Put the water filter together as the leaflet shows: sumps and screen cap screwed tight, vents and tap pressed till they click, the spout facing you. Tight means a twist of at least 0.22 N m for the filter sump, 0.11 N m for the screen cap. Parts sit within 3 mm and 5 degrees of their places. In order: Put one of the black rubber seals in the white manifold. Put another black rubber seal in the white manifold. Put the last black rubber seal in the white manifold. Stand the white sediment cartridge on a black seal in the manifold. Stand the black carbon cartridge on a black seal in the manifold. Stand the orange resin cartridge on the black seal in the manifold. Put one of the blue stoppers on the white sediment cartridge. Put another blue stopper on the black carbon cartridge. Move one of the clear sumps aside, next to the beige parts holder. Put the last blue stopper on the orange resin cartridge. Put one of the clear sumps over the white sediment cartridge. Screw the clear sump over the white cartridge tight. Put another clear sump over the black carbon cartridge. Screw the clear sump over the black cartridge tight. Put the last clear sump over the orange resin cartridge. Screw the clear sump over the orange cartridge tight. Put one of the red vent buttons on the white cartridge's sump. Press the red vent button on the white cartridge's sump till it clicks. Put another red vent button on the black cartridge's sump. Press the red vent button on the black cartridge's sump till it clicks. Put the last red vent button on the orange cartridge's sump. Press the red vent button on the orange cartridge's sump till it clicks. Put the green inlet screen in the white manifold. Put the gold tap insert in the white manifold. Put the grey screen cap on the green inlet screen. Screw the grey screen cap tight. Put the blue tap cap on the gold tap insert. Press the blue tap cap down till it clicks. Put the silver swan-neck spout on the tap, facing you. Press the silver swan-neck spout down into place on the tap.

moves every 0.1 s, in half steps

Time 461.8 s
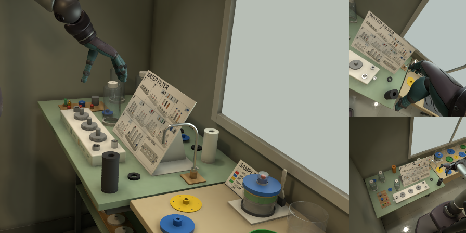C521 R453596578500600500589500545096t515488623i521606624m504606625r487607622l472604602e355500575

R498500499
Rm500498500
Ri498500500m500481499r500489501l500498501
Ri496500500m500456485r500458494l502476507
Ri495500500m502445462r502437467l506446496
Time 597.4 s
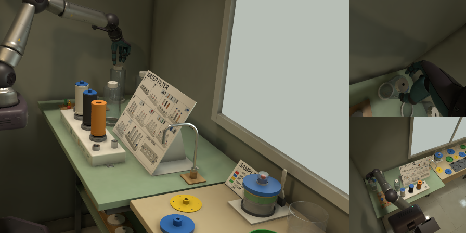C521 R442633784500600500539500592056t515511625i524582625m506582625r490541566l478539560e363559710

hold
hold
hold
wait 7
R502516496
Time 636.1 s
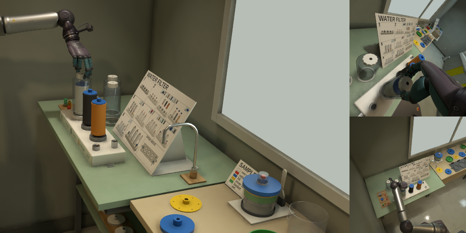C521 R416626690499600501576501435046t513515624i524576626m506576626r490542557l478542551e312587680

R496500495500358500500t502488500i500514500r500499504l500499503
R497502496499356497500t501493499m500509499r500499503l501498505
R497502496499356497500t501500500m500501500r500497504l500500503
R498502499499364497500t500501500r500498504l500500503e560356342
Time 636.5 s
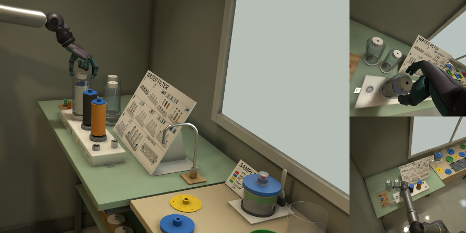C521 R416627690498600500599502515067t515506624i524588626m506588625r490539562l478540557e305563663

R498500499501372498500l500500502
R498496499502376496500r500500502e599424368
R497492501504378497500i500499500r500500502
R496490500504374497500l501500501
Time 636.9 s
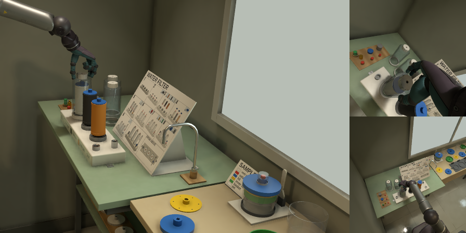C521 R416627690499600499564502577067t515506624i524588626m506587625r490539565l478540558e321547639

R497492501503366499500r500501501e608510474
R500492500503358499500r500501501e615532503
R500496500504354500500l500499501e622552520
R499496497504352502500t500511500i500491500m500489500
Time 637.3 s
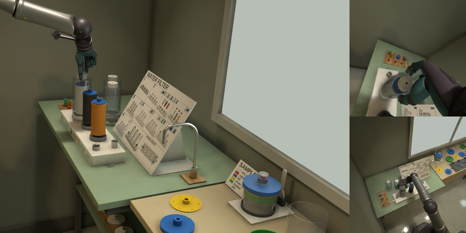C521 R416626690501600499486502599066t515506624i524587626m506587625r490540566l479539560e339551638

R498498495503352504500t500513500i500490500m500488500
R499498493503376504500t500512500i500490500m500488500
R501500494503422504500t500510500i500487500m500488500
R501498494501488503500t500509500i500492500m500495500
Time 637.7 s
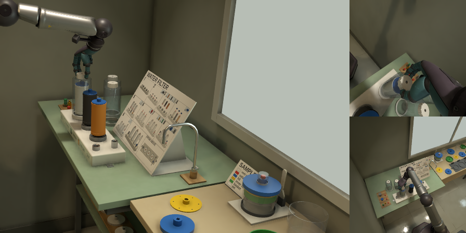C521 R416626690500600500429500570037t515520625i524573626m506571626r490540566l478539560e356562641

R497498496500556500500t501500500i500496500e459468492
R497498496500608500500t501506498i499495498m500496498r500500499l500500499
R497500496500634500500t503516496i499490497m500491497r500500497l501500497
R500498496500642500500t504525493i498487497m500488496e382436476
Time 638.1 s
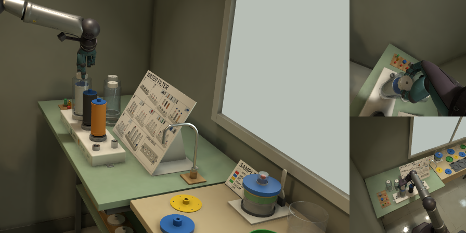C521 R416627690500600499471501596035t514521624i524571625m506570625r490540565l479539559e346554638

R500498496500644500500r500500497l501501497
R498498495501642498500t504526493i498486497m499488496r500500497l501501497
R497498496501632498500r500500497e391478507
R497500496501624498500t505525493r500500497l500500498
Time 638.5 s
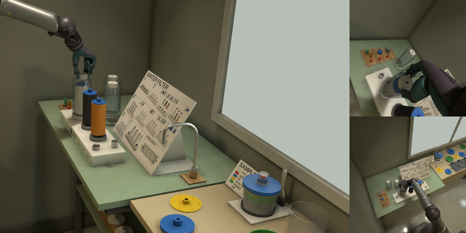C521 R416627690499600499560501580033t513522624i524571626m506570625r490540561l479540555e326547636

R499500497499620497500e396528580
R499500497499620497500r500501497l500500498
R498498499499624497500e397604654
R500498500499632497500
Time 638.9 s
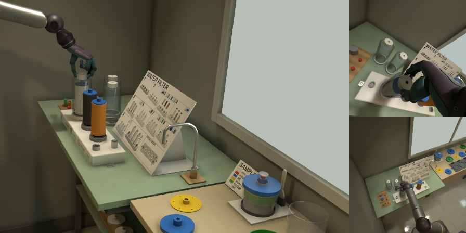C521 R416627690499600501598501519033t515522624i524571626m506569625r490541558l479540553e309555653

R499498502496640498500t503524493r499501498l500501499
R499498502496644498500
R500498500496646498500
R500498500498646499500t505524494i498488497m500490497r500502499l500501499e599618571
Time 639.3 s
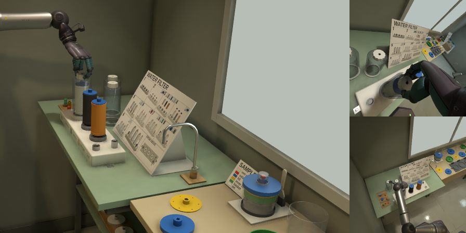C521 R416627690500600501579501438034t513521624i524570626m505569625r490541556l478541552e306581676

R501498498498620499500t503512498i499494499m500495499r500501500
R501498498497572501500t501500500i501500500m500499500r500499500l500500501
R501498498497504501500t501498500i500502500m500502500l500499501
R498498499499436502500t502496500i500505500m500504500
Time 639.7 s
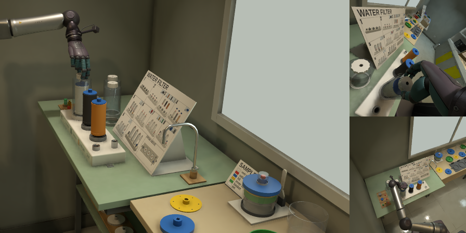C521 R416627690500600500554500416038t512518624i524572626m505571625r490541557l478541552e318590681

R497498501499388502500t503492500i500511500m500511500r500500502l500500501e406434468
R496498498500364500500t503485500i500515500m501519499r500501504l500500503
R497500496501356498500t501490500m501513500r500500505l501499504
R498502495501354498500t501495500l501500503
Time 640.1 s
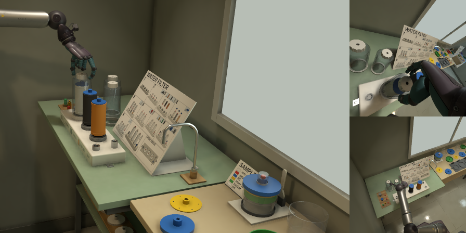C521 R416627690498600500598502479066t515506624i524587626m506588625r490541561l478540555e304574672

R497502496499360497500l501498503e534348351
R499500497499368497500m500499500r500500502l501499503
R498498499501374498500r500500502e593402352
R498494499504376497500r500500502l500500502
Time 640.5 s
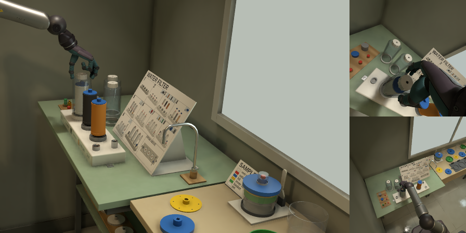C521 R416628689498600498584502554067t515506624i524588626m506587625r490541564l479539558e314551647

R497492501504378497500r500500502
R497490501504372497500e600494450
R497492501503364499500i500499500r500500501e607518488
R500494500504358500500r500499501e617538508
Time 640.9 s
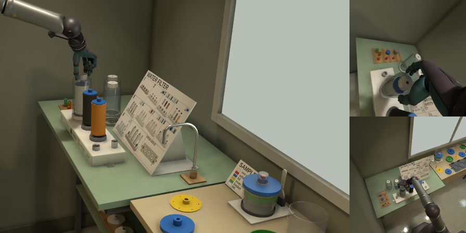C521 R416627690500600498532502595067t515506624i524588626m506587625r490541565l478539559e331548636

R501496498504354502500t500503500i500499500m500498500
R500498496504354502500t500513500i500489500m500488500
R500498496503354504500m500488500e621584531
R499498493503390504500t500511500i500489500m500488500
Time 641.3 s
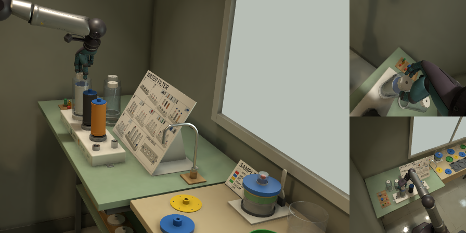C521 R416627690502600500440501580045t515517624i524578626m506576625r490540566l478539559e351558639

R498498495501438503500t500510500i500488500m500489500
R498498495501476503500t500509500i500494500m500495500
Rt500499500i500498500m500499500
Rt501509498i499495499m500495498r500500499l501500499
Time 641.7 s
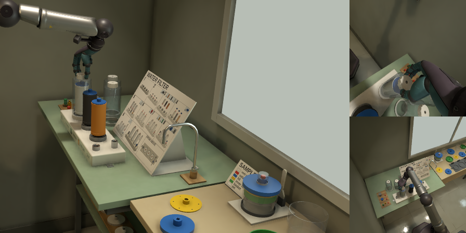C521 R416627690501600500427500569037t515521625i524573626m506572626r490540566l478539559e357563641

Rt502518495i499489497m500489496r500500497l501500497
Rt502524493i499486496m500487495
R497498496500502500500r500500497l501500497
R497498496500534500500t502525493i498485496m500485495r500500497l501500497
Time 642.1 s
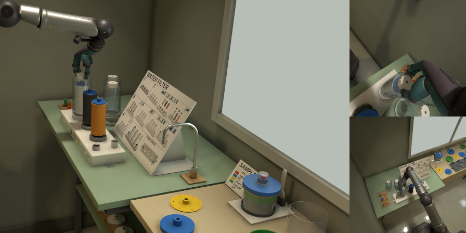C521 R416627690500600500427500569034t516522624i524571625m506571625r490540563l479539556e358563641

R497498496500580500500
R497498496500620500500r500500497l500500498e407432475
R499498497500638500500i498486497r500501497l500500498
R499498497500644500500
